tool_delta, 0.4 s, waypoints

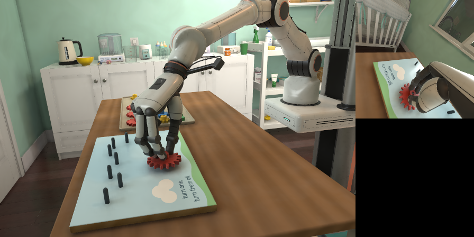R -49 288 622, 3 100 -6, -72 -3 -70, 13, tips 22 49 176, 34 82 178, 9 84 178, -14 61 79, -31 59 72. Base. Camera 348, -2 31 95, 100 5 0

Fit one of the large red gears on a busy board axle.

R499500510500500500487t503514496i498491497m500496499r500500500l501499501
